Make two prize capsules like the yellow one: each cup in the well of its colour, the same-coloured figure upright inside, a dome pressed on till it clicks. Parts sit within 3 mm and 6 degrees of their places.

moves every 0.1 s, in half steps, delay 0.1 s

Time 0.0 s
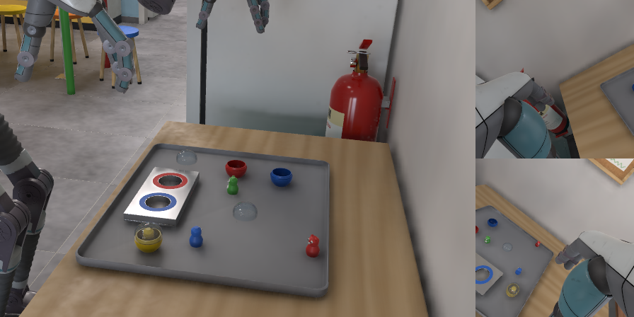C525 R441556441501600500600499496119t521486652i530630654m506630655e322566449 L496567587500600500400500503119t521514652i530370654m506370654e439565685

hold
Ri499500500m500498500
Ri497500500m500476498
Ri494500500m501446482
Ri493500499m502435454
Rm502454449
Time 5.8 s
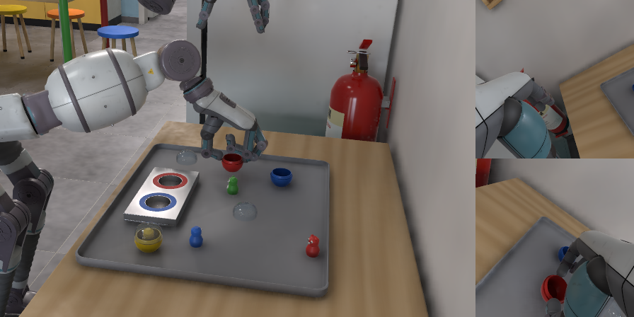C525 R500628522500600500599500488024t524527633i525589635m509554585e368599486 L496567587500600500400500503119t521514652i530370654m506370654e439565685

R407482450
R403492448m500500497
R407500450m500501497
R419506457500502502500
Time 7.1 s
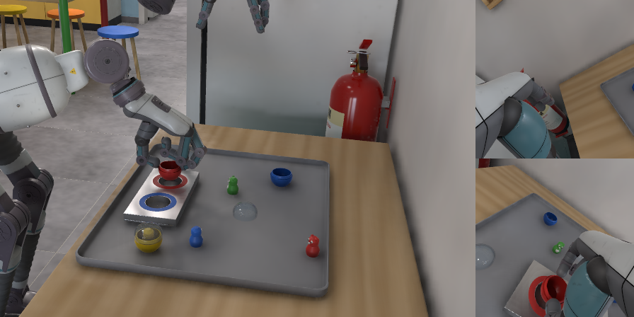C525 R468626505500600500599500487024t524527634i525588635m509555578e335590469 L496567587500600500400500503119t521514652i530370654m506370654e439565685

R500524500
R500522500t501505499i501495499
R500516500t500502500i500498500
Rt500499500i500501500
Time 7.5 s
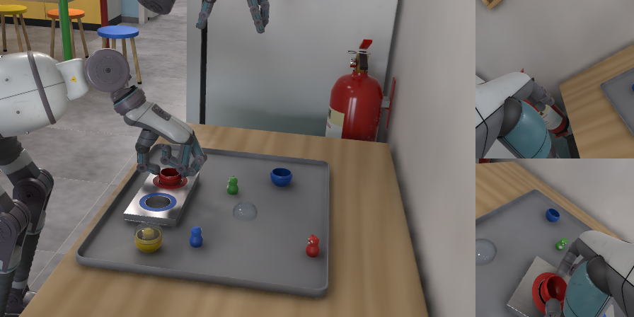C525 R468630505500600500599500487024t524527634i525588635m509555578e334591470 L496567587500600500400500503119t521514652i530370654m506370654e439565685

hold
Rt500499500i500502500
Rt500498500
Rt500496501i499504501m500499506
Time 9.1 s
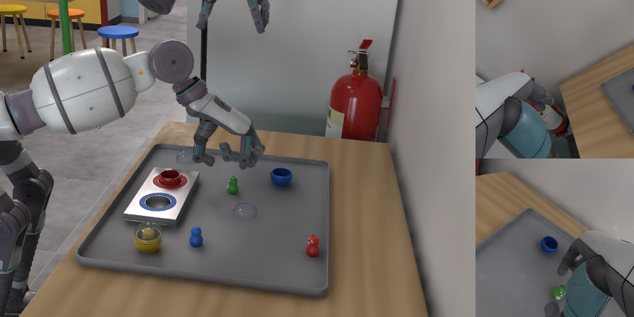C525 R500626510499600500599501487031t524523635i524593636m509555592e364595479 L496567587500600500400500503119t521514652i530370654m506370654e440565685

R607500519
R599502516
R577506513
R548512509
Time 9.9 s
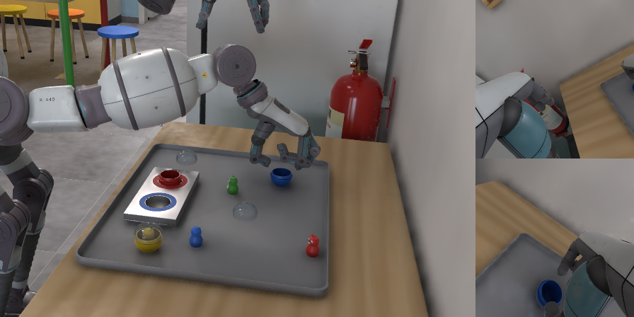C525 R527628516500600500599500487031t524523635i524593636m509555592e391593492 L496566587500600500400500503119t521514652i530370654m506370654e439565685

hold
hold
R500510500
R498518498
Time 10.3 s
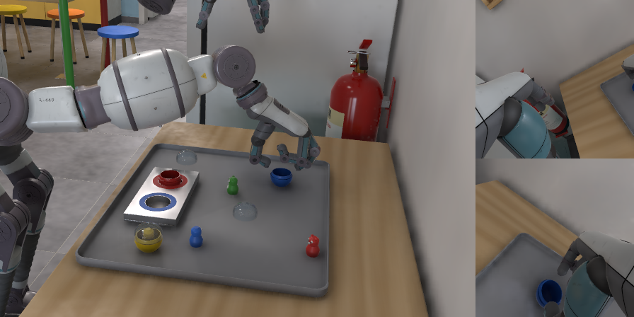C525 R527628515500600500599500487031t524523635i524593636m509555592e391593492 L496567587500600500400500503119t521514652i530370654m506370654e439565685

R498522500
R500520500t500502498i500498499
R500514500t500505498i501495499
R500506500
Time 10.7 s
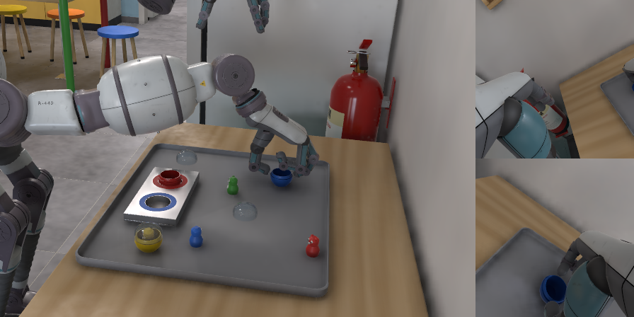C525 R526632515500600500599500487030t524523634i524593636m509555592e390594493 L496567587500600500400500503119t521514652i530370654m506370654e439565685

Rt500503500i501496500
Rt500504500i501495500
Rt500501499i500498499
Rt500503499i500496498m500500497
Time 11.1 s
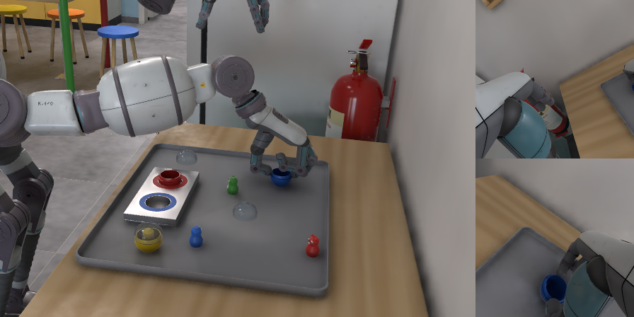C525 R526633515500600500599500487024t524527634i525588636m509555592e389594493 L496566587500600500400500503119t521514652i530370654m506370654e439565685

Rt501506498i501494497m500499496
Ri501495498m500500496
R500496500t501507498i501493498m500500496
R496478498m500500496
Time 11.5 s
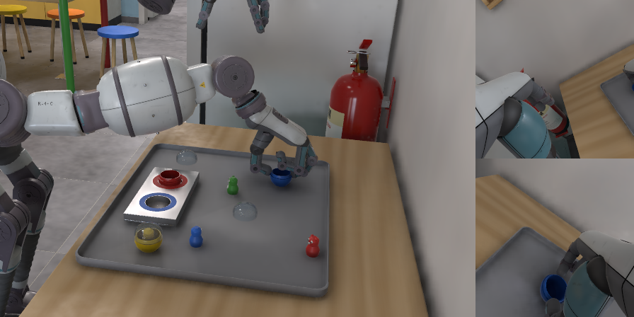C525 R526633515500600500599500487024t524527633i525588635m509554588e389594493 L496567587500600500400500503119t521514652i530370654m506370654e439565685

R487458491m500500496
R461448477
R432454466m500500496e447490446
R413468456
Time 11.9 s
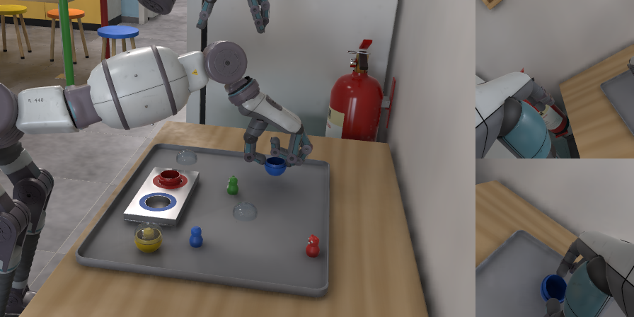C525 R521624512500600500599500487024t525527633i525588635m509555583e387593489 L496567587500600500400500503119t521514652i530370654m506370654e439565685

R405484450m500500496
R403498448
R403502450m500501498
R403502450
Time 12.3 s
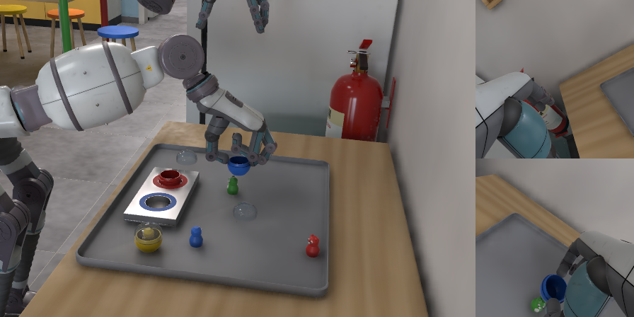C525 R503621503501600500599499487024t525527633i525588635m509555579e368592476 L496567587500600500400500503119t521514652i530370654m506370654e439565686

R401502447
R401502447
R403504450
R411510454
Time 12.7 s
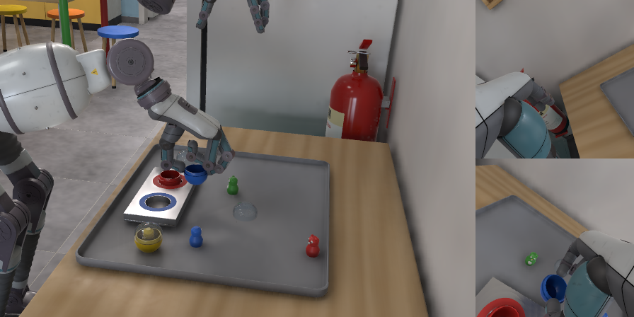C525 R482621492501600500599499487024t525527633i525588635m509556578e346587465 L496567587500600500400500503119t521514652i530370654m506370654e439565686

R423516459
R448522473
R473524486
R492518495
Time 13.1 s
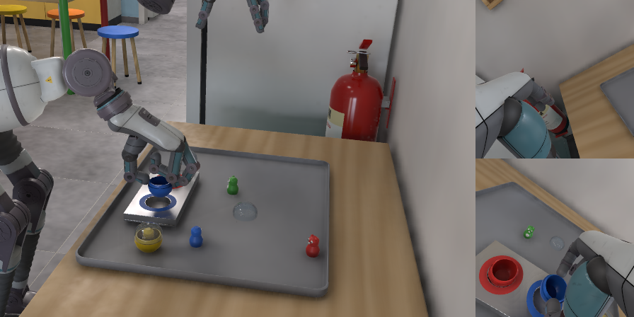C525 R465624483501600500599499488024t525527633i525588635m509556578e328581460 L496566587500600500400500503119t521514652i530370654m506370654e439565686

hold
hold
hold
R498510498
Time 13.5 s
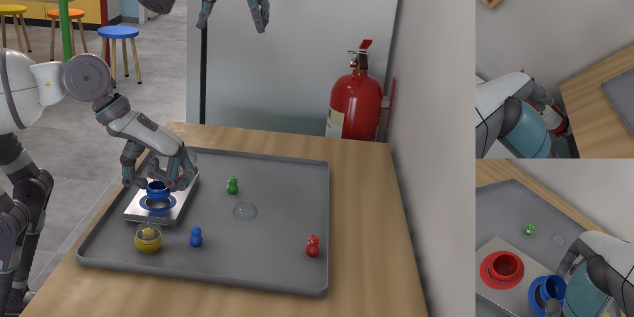C525 R465626482500600500599500487024t525527633i525588635m509556578e327581461 L496567587500600500400500503119t521514652i530370654m506370654e439565686

R498522498
R498526498
R500520500t500505499i501495499
R500512500t500502500i500498500
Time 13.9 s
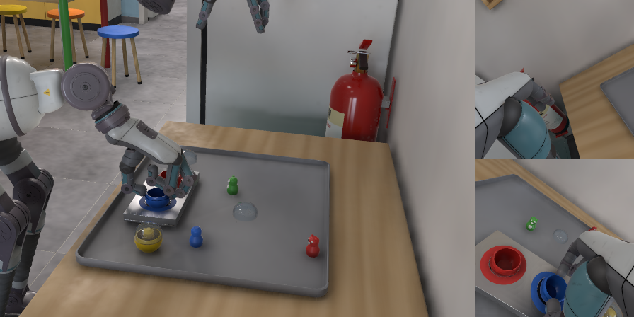C525 R464630482500600500599500487024t525527633i525588635m509556578e326582462 L496567587500600500400500503119t521514652i530370654m506370654e439565685

R500506500t500499500i500501500
hold
Rt500499500i500502500
Rt500498500
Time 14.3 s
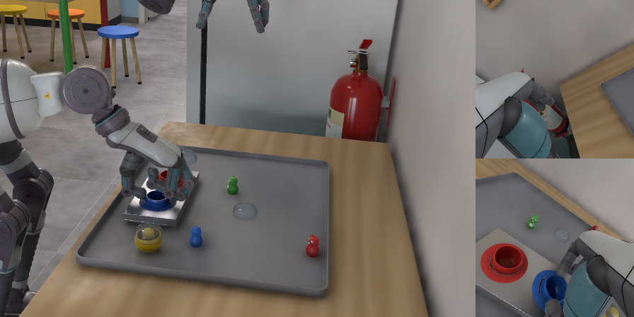C525 R464631482500600500599500487026t524526634i525589635m509556578e326583462 L496566587500600500400500503119t521514652i530370654m506370654e439565685

Rt500497501i499503501m500499502
Rt500497501i499503501m500499507
Rt500501500i500499500m500499511
R502488498t500506499i501494499m500500512
R505470492500502500500t500509499i501491499
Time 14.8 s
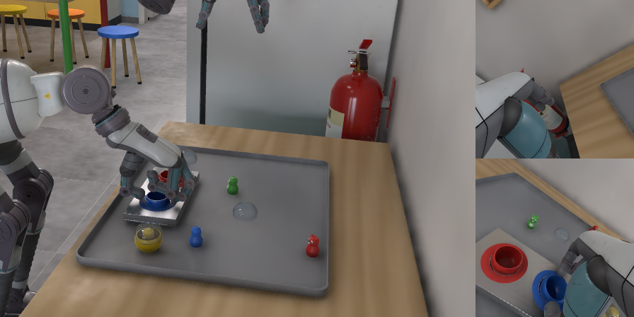C525 R465631482500600500599500487029t524523634i524592636m509554583e326583462 L496567587500600500400500503119t521514652i530370654m506370654e439565685

R520462473500506500500t500511499i501494499
R540468446500510500500i501495500
R555482427500512500500t500505500i501495500
R561494420500514500500t500495500i500498500m500500499
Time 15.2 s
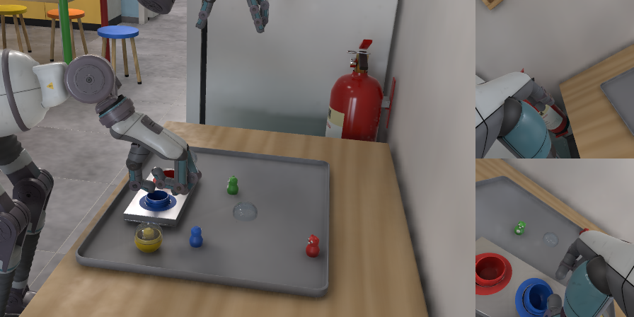C525 R469625476500600500599500483013t524535633i526583635m509554593e330581460 L496566587500600500400500503119t521514652i530370654m506370654e439565686

R559500422500514500500t500494500i500499500m499500500
R553500427498512500500t500499500i500499500
R540504444498510500500t500503500
R526512466t500505500
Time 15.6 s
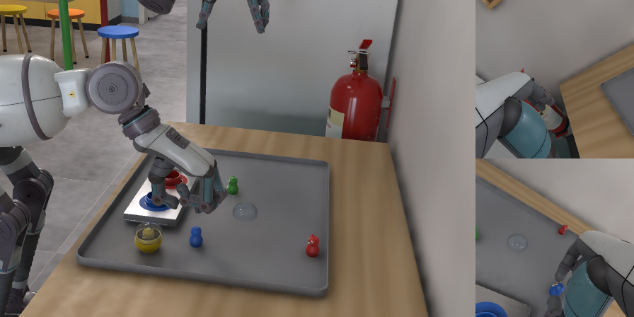C525 R480624461500600501597501475015t524532633i526580635m508554593e342580458 L496567587500600500400500503119t521514652i530370654m506370654e439565685

R513512485498504498500t500501499i500498499m501500500
R502506494t500503499i500496499m501500497
Rt500501500i500500501m501500500
R500500502500500500500t500501500i500499500m499500500
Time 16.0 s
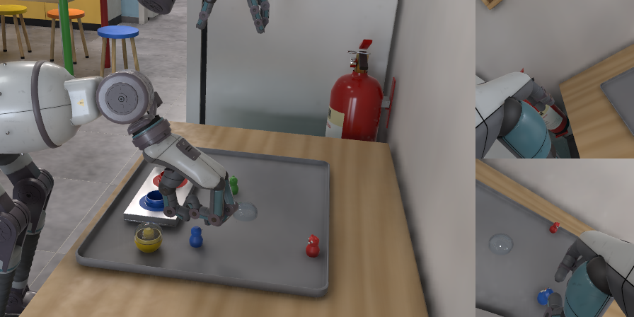C525 R485626454500600500595500470009t524536633i526578634m509554592e346581459 L496567587500600500400500503119t521514652i530370654m506370654e439565685

Rt500500501i500502501m500500502
R500506500m500500501
R500514502
R500520502
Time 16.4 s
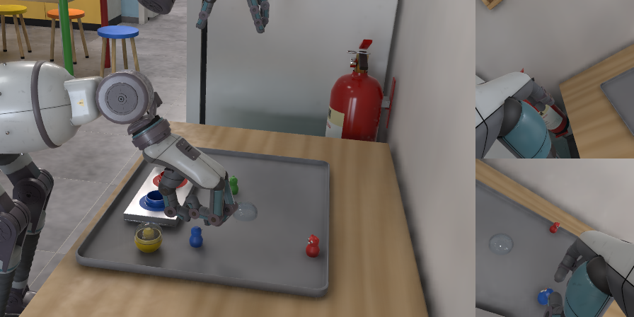C525 R485626455500600500595500470009t524537633i526579635m509554593e346581459 L496567587500600500400500503119t521514652i530370654m506370654e439565685

R500522500t500501500i500499500
R500516500t500504500i500496500
R500510500t500505500i501495500
Ri501495500
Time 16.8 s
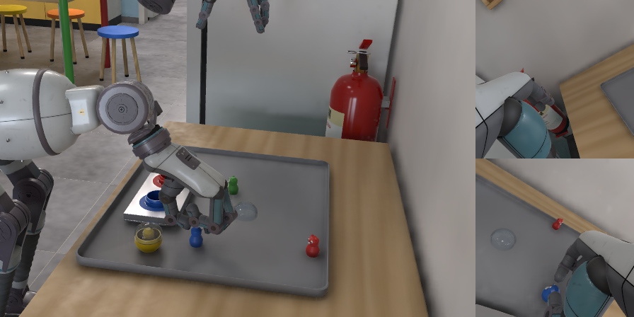C525 R485630455500600500595500470008t524537634i526579636m509554593e345582461 L496567587500600500400500503119t521514652i530370654m506370654e439565685

Rt500498500i501495500
Ri500498500
Rt500501499i500498499m500500499
Rt500504498i500498498m500500497
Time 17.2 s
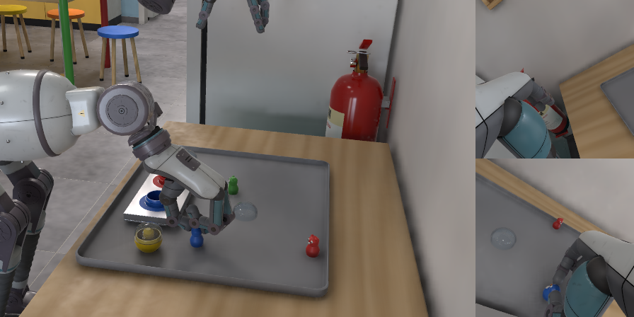C525 R485631455500600500595500470004t524539634i527572636m509554593e345582461 L496566587500600500400500503119t521514652i530370654m506370654e439565686

Rm500499496
Rt500504499i500497499m500500496
Ri500496499m500500496
Rt500503499i500497499m500500496
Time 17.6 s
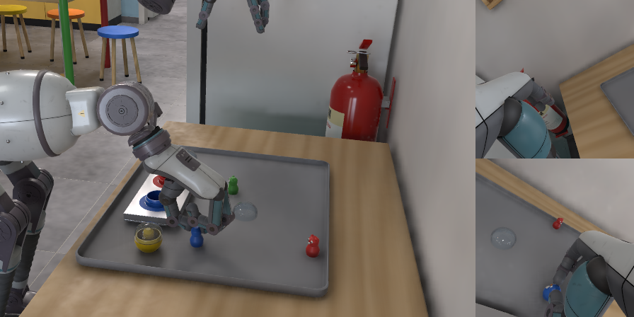C525 R485631455500600500595500470002t524540633i527572635m509554590e345582461 L496567587500600500400500503119t521514652i530370654m506370654e439565685

R498488502m500500496
R495466508500498500500
R482448525500496500500m500501498
R465444548500494500500
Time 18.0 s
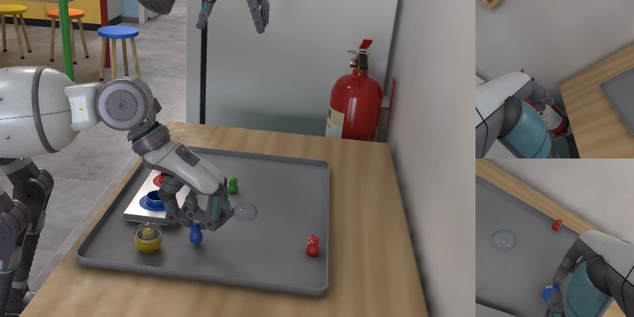C525 R485627455500600500596500471002t524541633i527572635m509554584e345581460 L496567587500600500400500503119t521514652i530370654m506370654e439565685

R449458569500494500500
R441478580500494500500t501504499i501496498m500500498
R441494582502494500500m500500497
R445502577502494502500t501505498i501495498
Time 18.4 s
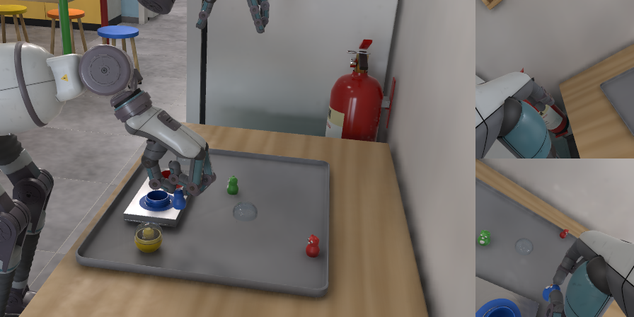C525 R475618469501600499597499475002t524541633i527572635m509555583e336580459 L496567587500600500400500503119t521514652i530370654m506370654e439565686

R456506561t501506497i501495497m500501498
R471512538502496502500i501494497
R487512519
Rt500504498i500496498m500500499
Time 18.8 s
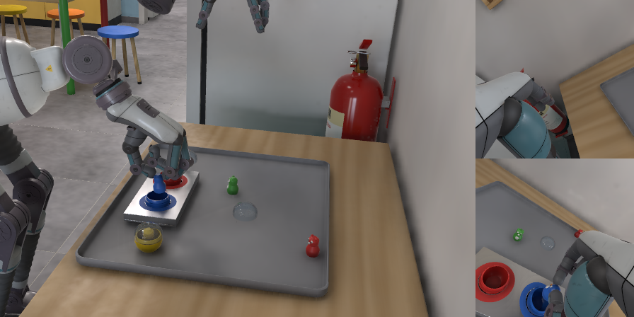C525 R465620482500600500598500478003t524541633i527572635m509556580e328582461 L496566587500600500400500503119t521514652i530370654m506370654e439565685

R500502502500500500500t500503499i500497499m500499500
R500500500m500499502
hold
R500506500m500500502
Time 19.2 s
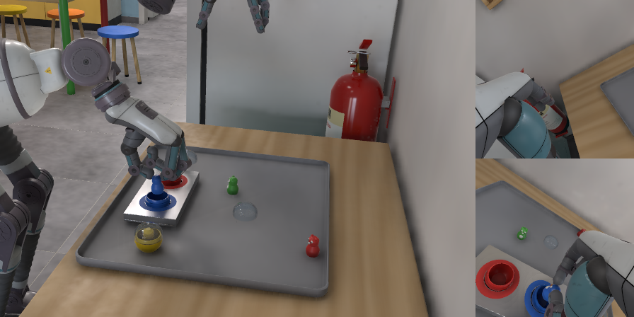C525 R465620483500600500598500479002t524541634i527572636m509555580e328582461 L496567587500600500400500503119t521514652i530370654m506370654e439565685

R498516500
R498524500
R500528500
R500526500
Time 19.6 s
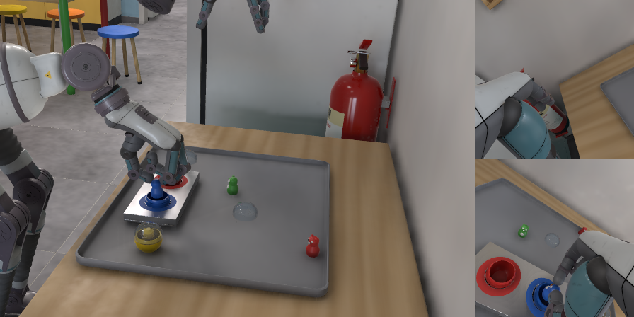C525 R464623483500600500598500479002t524541634i527572636m509555582e327583462 L496567587500600500400500503119t521514652i530370654m506370654e439565685

R500520500m500500501
R500512500t500501499i500499499
R500506500t500499500i500501500m500500499
Rm500500499
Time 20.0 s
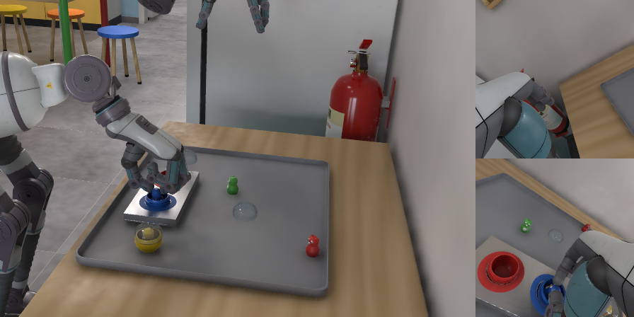C525 R464628483500600500598500479002t524540634i527572636m509555582e327584464 L496567587500600500400500503119t521514652i530370654m506370654e439565686

Rt500499500
Rt500497500i499505500m500499504
Rt500496500i499507500m500500507
Rt500497500m500500508
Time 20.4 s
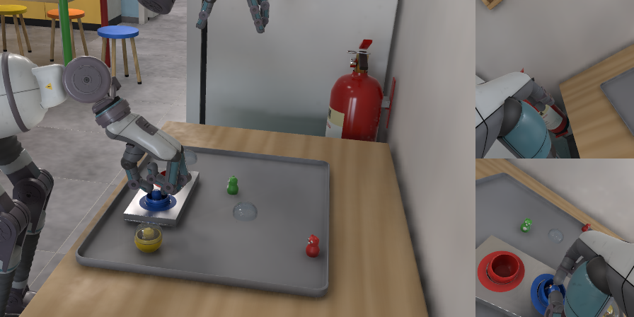C525 R464628483500600500598500479005t524539633i527574636m509555582e327584464 L496567587500600500400500503119t521514652i530370654m506370654e439565685

Rt500499500m500500506
R502488498m500500504
R506474496
R529474486t500501500
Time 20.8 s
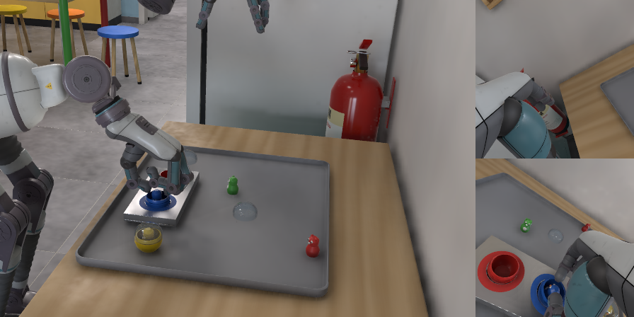C525 R465627483500600500598500479010t524537633i526579636m509554591e327584463 L496567587500600500400500503119t521514652i530370654m506370654e439565685

R558488474m500500501
R582496465
R593500460
R595500456
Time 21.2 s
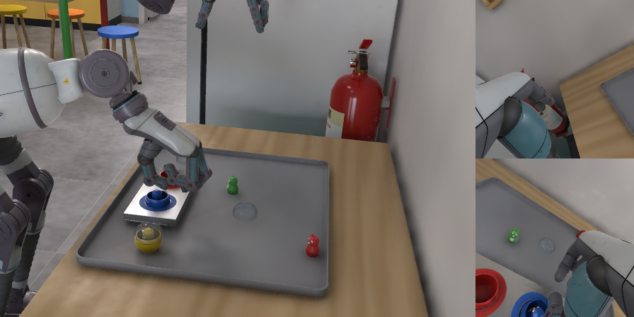C525 R473624479500600500598500479009t524537633i526579636m509554592e338584462 L496566587500600500400500503119t521514652i530370654m506370654e439565685

R595500456
R597498458
R597500458
R597500458
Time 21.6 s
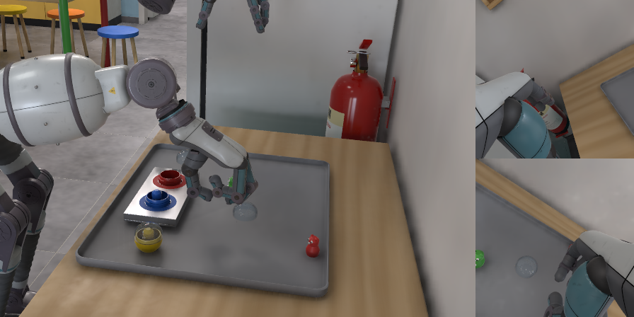C525 R496623468499600500598501479009t524537633i526579636m509554593e358583463 L496566587500600500400500503119t521514652i530370654m506370654e439565685

R597500456
R597500456
R595502458
R589502462
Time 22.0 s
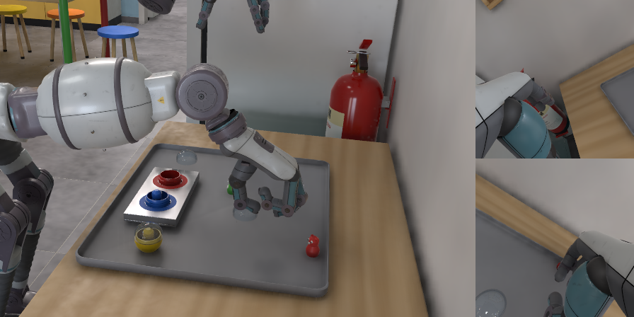C525 R518624459499600501598501479009t524537633i526580636m509554593e379580467 L496567587500600500400500503119t521514652i530370654m506370654e439565685

R580502465
R560508474
R537514484
R516512493
